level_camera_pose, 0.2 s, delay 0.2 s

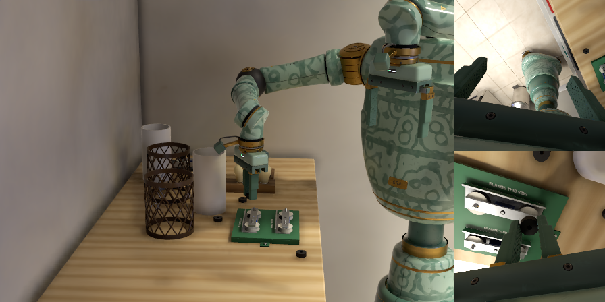R 62 610 1709, 0 100 1, -41 -1 91, 23. L 324 314 1266, 0 100 0, -64 0 77, 110. Base. Camera 1593, 0 28 96, 100 0 0
R516653677500600501459499591023 L581578567500600500436500577110 B500500500

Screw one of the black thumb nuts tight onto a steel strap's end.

R516657676499600501459499591015
